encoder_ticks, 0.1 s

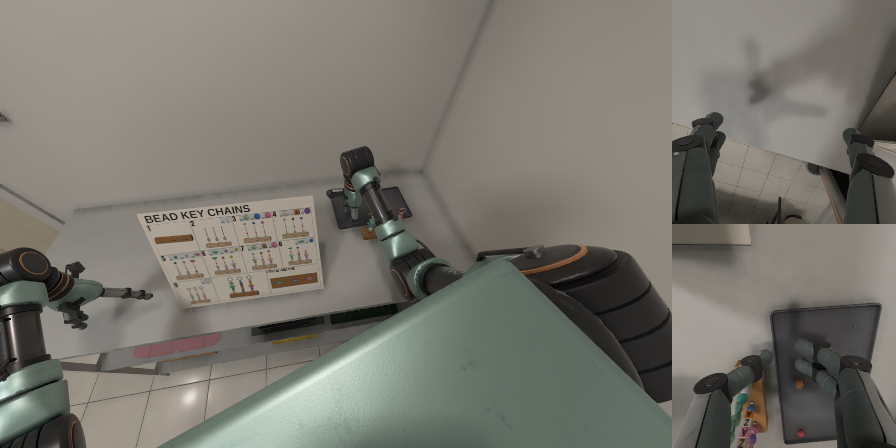R joints 23 9 91 9 -111 15, 534 -292 866, 4 0 -100, 96 -26 4, 23, tips 0 -21 145, 12 20 146, -12 20 147. L joints 24 28 83 27 -108 87, 523 421 874, 0 0 -100, 0 -100 0, 126, tips 0 75 145, 12 -74 147, -12 -74 147. Torso joints 734. Base. Camera 120 -31 1486, 52 -26 -81, -44 -90 0
2306,2151,3082,2149,786,2221,23,0,-21,145,12,20,146,-12,20,147,2324,2367,2994,2352,818,3033,126,0,75,145,12,-74,147,-12,-74,147,734,0,0,2048

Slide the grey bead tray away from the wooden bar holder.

2293,2136,3071,2135,786,2211,24,0,-21,145,12,20,146,-12,20,147,2325,2366,2993,2352,818,3033,126,0,75,145,12,-74,147,-12,-74,147,734,0,0,2048
